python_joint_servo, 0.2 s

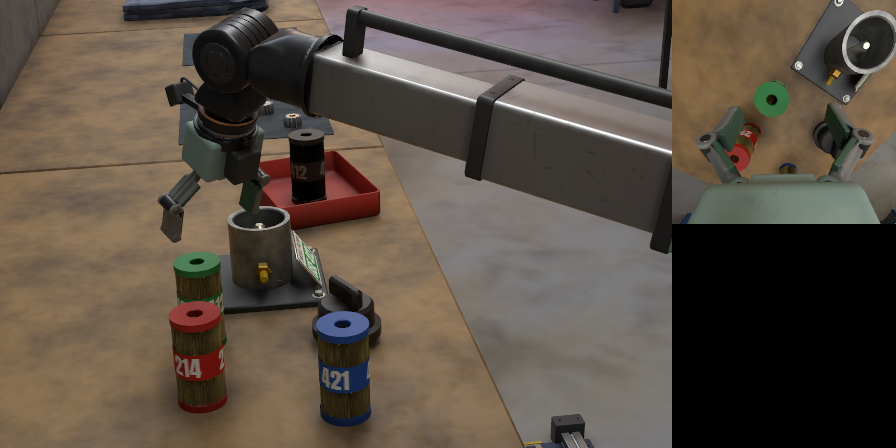R joints -54 99 155 155 -7 -80 -161, 567 656 151, 29 19 -94, 56 -83 0, 96. Torso joints 618. Base. Camera -599 632 646, 91 -9 -40, -12 -99 -3
arm.servo_j([-0.935, 1.723, 0.155, 0.155, -0.120, -1.390, -2.806])
arm.gripper.move(0.096)
torso.move(0.618)
base.move(0.000, 0.000, 0.000)

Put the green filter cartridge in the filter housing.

arm.servo_j([-0.960, 1.724, 0.152, 0.152, -0.112, -1.392, -2.801])
